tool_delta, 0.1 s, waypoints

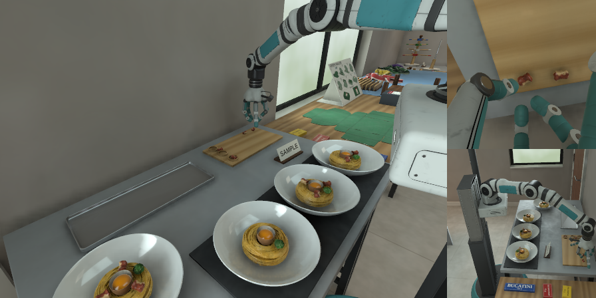R 134 390 1045, 0 100 0, -94 0 35, 23, tips 0 -20 147, 113 -36 129, 11 16 147, -11 16 147, -113 -37 129. Base. Camera 456, -1 46 89, 100 3 0

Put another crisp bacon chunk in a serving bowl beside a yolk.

R502502511500500500503t500498500i499500500m501501500r499501500l500500500 B500499500
